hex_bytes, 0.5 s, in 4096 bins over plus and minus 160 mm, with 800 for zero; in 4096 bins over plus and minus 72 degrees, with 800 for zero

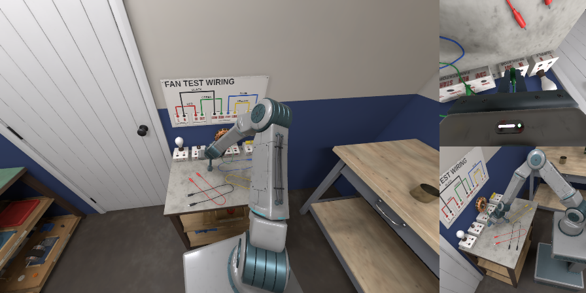R -101 674 644, -36 78 50, -93 -28 -24, 11. Base. Head -16 42. Camera 771, 0 67 74, 100 0 0

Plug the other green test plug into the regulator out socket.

5187C4AA58C27B867FFFF800800800800800
